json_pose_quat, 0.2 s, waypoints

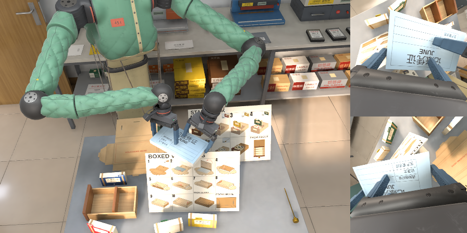R 747 -20 333, 28 -11 -95, -81 -56 -18, 110. L 824 92 336, 4 -41 -91, -87 -47 17, 110. Base. Camera 1611 -248 1372, -66 22 -72, 36 93 -5
{"right": {"position": [0.747, -0.020, 0.333], "rotation": [0.020, -0.869, 0.471, -0.153], "gripper": 0.110}, "left": {"position": [0.824, 0.092, 0.336], "rotation": [0.170, 0.847, -0.488, 0.121], "gripper": 0.110}, "base": [0.000, 0.000, 0.000]}

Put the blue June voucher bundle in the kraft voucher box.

{"right": {"position": [0.748, -0.018, 0.335], "rotation": [0.027, -0.867, 0.472, -0.156]}, "left": {"position": [0.821, 0.088, 0.336], "rotation": [0.177, 0.844, -0.493, 0.118]}, "base": [-0.003, -0.007, 0.003]}
